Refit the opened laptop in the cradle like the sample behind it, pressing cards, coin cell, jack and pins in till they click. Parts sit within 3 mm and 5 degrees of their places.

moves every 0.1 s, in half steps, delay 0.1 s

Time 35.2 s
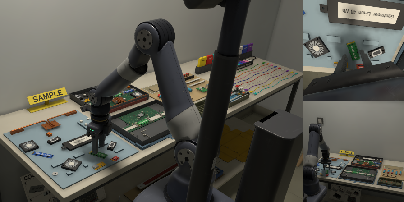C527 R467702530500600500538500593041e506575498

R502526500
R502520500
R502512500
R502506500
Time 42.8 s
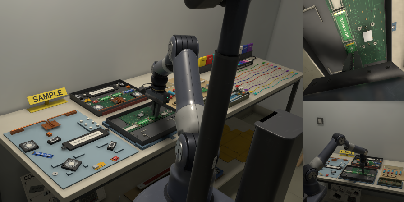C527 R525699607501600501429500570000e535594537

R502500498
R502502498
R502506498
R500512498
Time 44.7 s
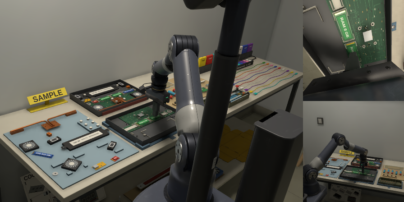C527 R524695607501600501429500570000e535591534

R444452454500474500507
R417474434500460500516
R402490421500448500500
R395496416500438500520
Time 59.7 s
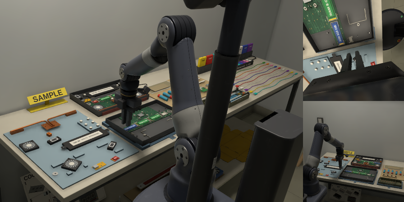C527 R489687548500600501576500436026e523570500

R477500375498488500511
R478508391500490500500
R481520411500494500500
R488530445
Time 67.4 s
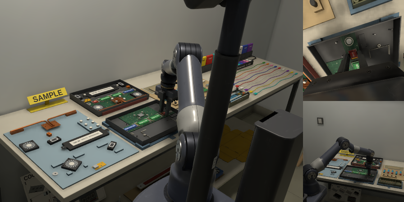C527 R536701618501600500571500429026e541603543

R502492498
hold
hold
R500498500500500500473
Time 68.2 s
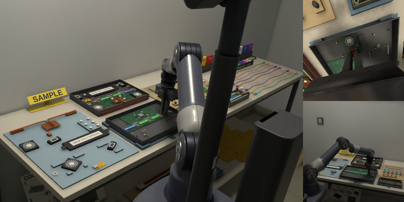C527 R536699618501600500571500429000e541602543

hold
R502500498
R502502498
R500506498
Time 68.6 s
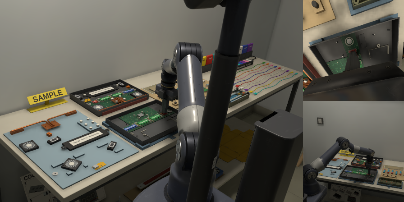C527 R537700618501600500571500429000e541603543

R500512498
R500516498
R502522498
R502530498
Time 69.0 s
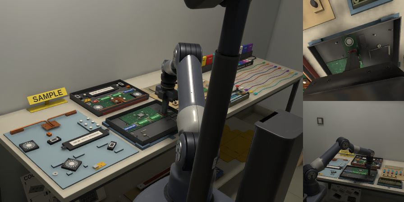C527 R537701618501600501571500430000e541603544

R502534498
R500536498
R500538498
R500538498498500500500
hold
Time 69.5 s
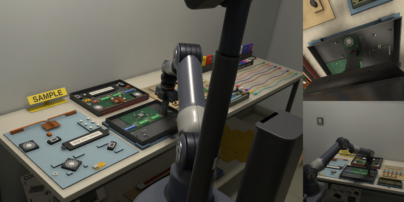C527 R537701618500600501571501430000e541603544

hold
R502528498
R502514498
R500488498
R500460496
R493436488
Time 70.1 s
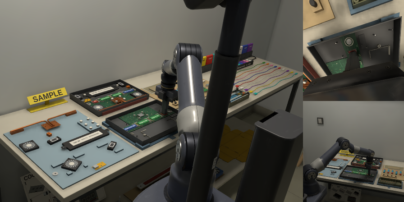C527 R536699618500600500571500430000e541601542

R482434475500500500510
R458452449500500500507
R438472422500500500513
R425486405
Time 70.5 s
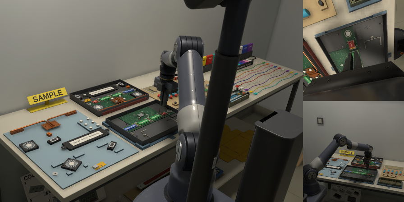C527 R528687608500600500571500430005e537590533

R418494398500500500521
R416498396
R416498396500500500508
R416498394498498500500
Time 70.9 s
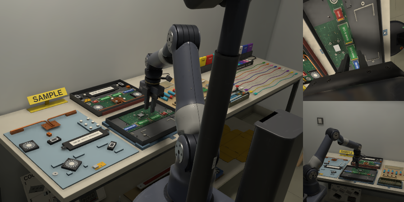C527 R512687589501600501571500430031e529579519

R418500396
R416500396
R416498396
R416498396500498502500
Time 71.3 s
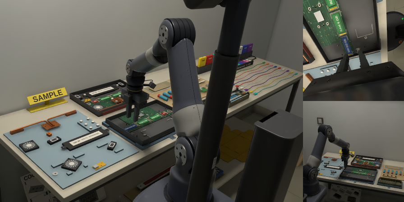C527 R493687566501600500572500430031e522573507

R418500398
R418500398
R416500398498498500500
R416498398
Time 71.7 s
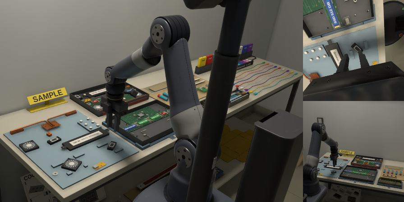C527 R474687544500600501572501431031e515571496

R416500396
R416500398
R416500398
R416500398498498502500
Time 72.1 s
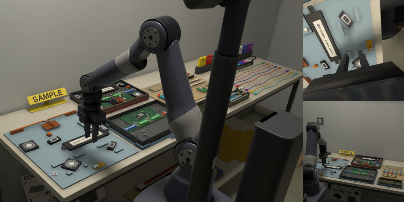C527 R453687518501600501573500431031e507571487

R416500402
R425508411
R436516425
R458528449
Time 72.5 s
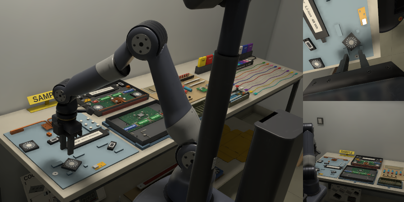C527 R438688500500600501573500432031e498575480

R478536474
R493536492
R500530500
R502524502500500500500
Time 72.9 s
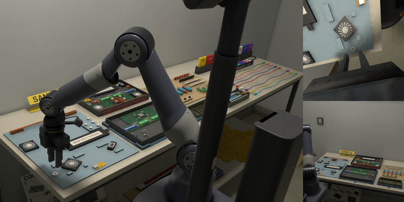C527 R433695495500600500573500432031e492579479

R502516502
R502508502
hold
hold
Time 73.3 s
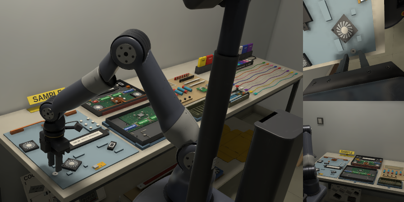C527 R433699495500600500573500432031e491580480

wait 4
R504498502
hold
hold
hold
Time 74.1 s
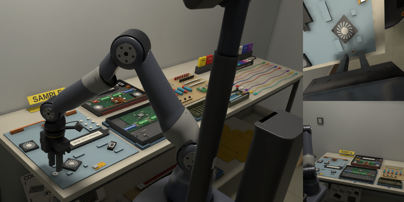C527 R433699495500600500573500432031e491580480

R502500500500490500500
R502500500500476500500
R500500500500456500500
R500502502500440500500
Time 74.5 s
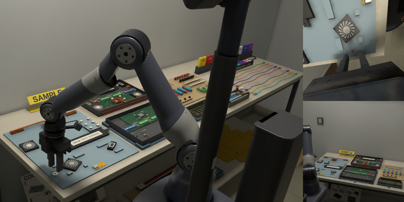C527 R433699495500600500585500447031e491580480

R502512502500444500500
R502522502500458500500
R502524500500476500500
R502522500
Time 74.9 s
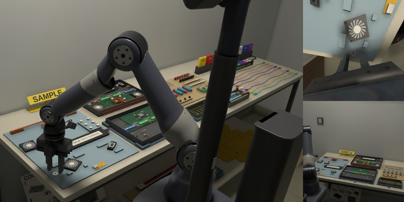C527 R433704495501600500597499477031e488582481

R504516500
R502508500500500502479
hold
hold
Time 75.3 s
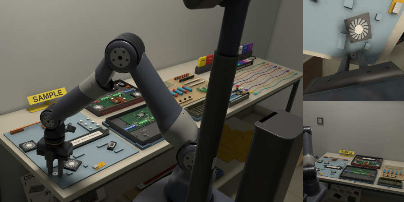C527 R433706495500600501597500477019e487584481

hold
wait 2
R502488502
R502476502
R502456500
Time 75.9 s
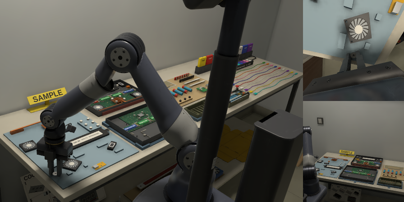C527 R433704495500600501597500477018e488582481

R504440502
R511434509
R522438524
R542452549498502498500
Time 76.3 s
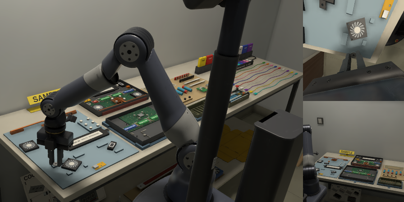C527 R434692497500600501597500477018e497576480

R564470573
R577488590500504500500
R584496600502506500500
R584498602502510500500
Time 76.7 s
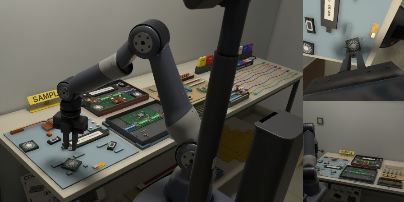C527 R448686513500600500597500475018e507572487

R586498602502512500500
R586500600502512500500
R586500602500514500500
R584500602500516500500
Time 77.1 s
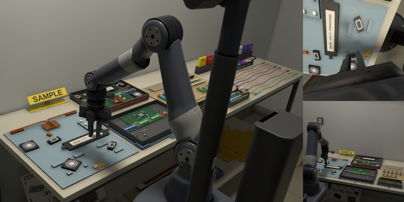C527 R467686535500600500594500466018e515571496

R586500602502518498500
R586500602502520498500
R584500602502520500500
R586500602502520500500
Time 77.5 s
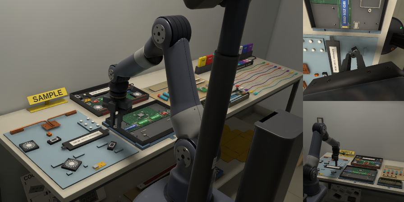C527 R486686557500600500588500453018e522573506

R584500600502520498500
R584500602502520498500
R584500602500518500500
R584500600500516500500
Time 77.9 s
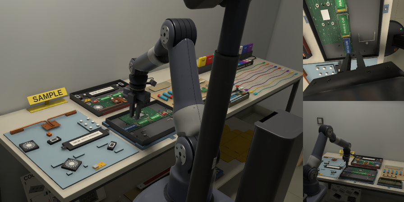C527 R505686580500600500581500441018e529578518

R584500600502514500500
R586500602502512500500
R584498600502510500500
R582498598502508498500
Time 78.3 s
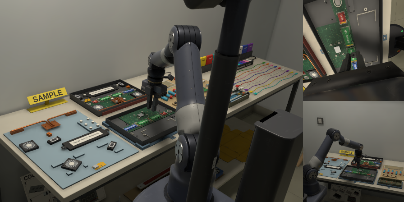C527 R526686604500600500574500432018e537587531

R581502596502506498500
R571512585500504500500
R557520568
R537530543502502500500
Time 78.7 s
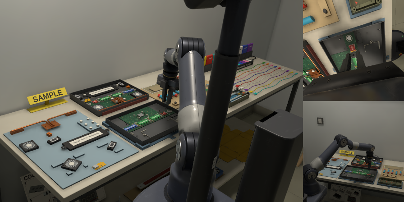C527 R540688621500600499571499430018e544602543

R520538521
R506536506
R500528502
R498520498
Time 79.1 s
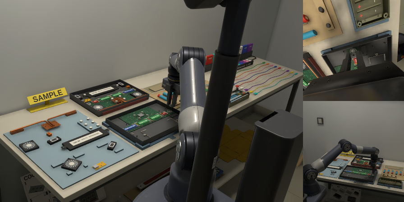C527 R544696626500600500571500429018e545608547

R500514498
R500506498
R500502498
hold
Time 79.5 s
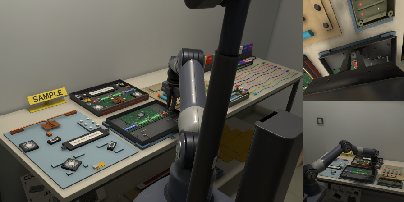C527 R544699626500600500571500429018e545609547

hold
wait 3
R498498496
R498498494
hold
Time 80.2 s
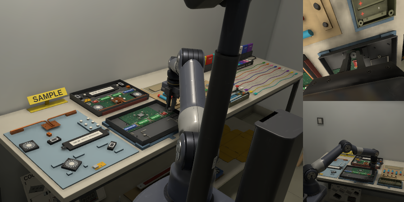C527 R544699626500600500571500429018e545609547

hold
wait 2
R500502498
R500506498
R502508498
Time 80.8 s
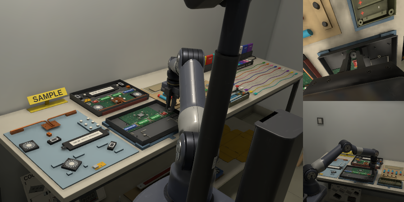C527 R544699626500600500571500429018e545609547

R502506498
R500506498
R500504498
hold
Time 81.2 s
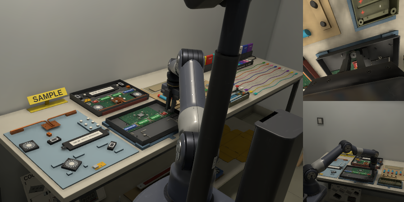C527 R544701626500600500571500429018e545610547

hold
R500498498500500500510
R500498498500500500507
hold
hold
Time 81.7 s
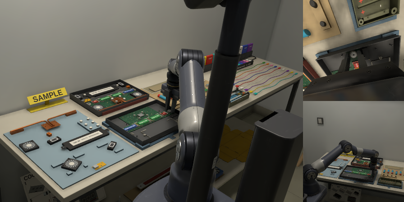C527 R544701626500600500571500429028e545610547

hold
hold
hold
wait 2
R500494498
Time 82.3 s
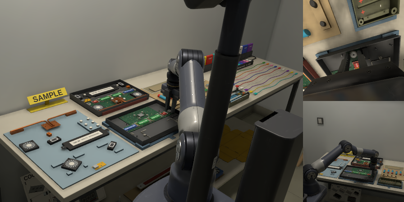C527 R544701626500600500571500429025e545610547

R500490498
R500490500
hold
hold
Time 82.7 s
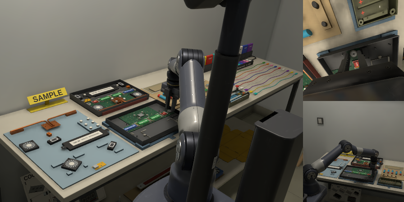C527 R544700626500600500571500429025e545609547

R502498498500500500475
hold
hold
hold
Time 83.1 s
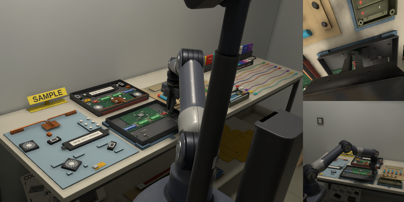C527 R544700626500600500571500429002e545609547

hold
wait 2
R500502498
R500506498
R500512498
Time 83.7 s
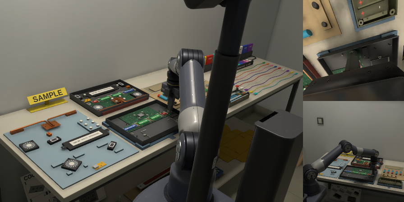C527 R544701626500600500571500429000e545610547

R500514498
R500518498
R500522498
hold
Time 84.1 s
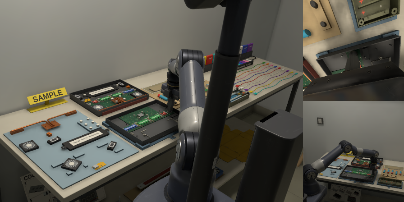C527 R544701626500600501571500429000e545610548

hold
R500512498
R500498498
R500474498
R498446496
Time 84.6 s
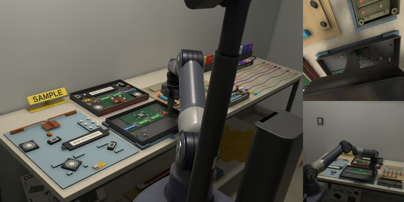C527 R544701626500600500571500429000e545609547

R483432487500502500500
R462436477500506500510
R431458461500512500508
R406478447500518500517
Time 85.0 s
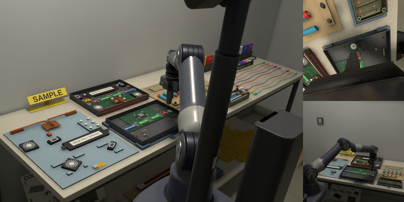C527 R538688623500600500568500427002e540600542

R391492438500524500500
R385496436500532500516
R385498436500538500500
R383500435498542502500
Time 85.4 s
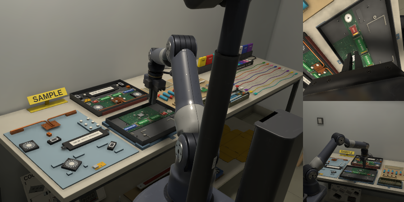C527 R514686610501600500552500414018e529592533

R385498434498542502500
R383498435500542500500
R383498435500544500500
R385500434500544502500
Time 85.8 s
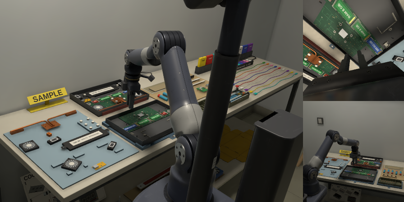C527 R484686594501600500518500402026e517589526

R385498434500544502500
R387498436500542500500
R385498436498542500500
R385500436498542502500
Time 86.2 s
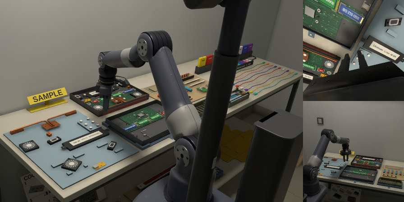C527 R459686581501600500486501401026e504591520

R383500435500544502500
R385498434500542500500
R387498438500536500500
R387500438500530502500
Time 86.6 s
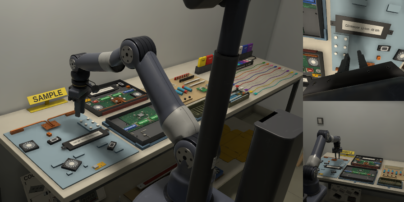C527 R436686569501600501460501409026e491597514

R401504443500524502500
R416510452500518502500
R443524468500510502500
R473536484
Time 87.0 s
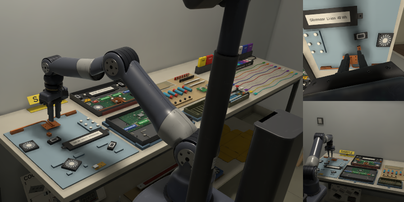C527 R415688557500600501445501416026e480607510

R492536495
R500528500
R504522500
R502516500
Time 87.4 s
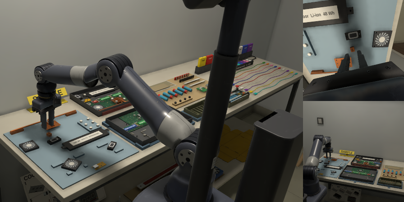C527 R412696556500600501445501417026e479610511

R502508500
hold
hold
hold
hold
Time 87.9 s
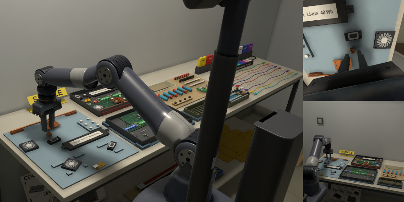C527 R412698556500600501445501417026e478611511

R504498502
hold
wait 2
R506508498500504500500
R510516497500506500500
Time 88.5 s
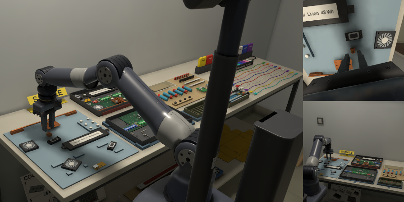C527 R412698557500600501444501417026e479611511

R508522497500504500500
R504522500
R502518500
R502510500
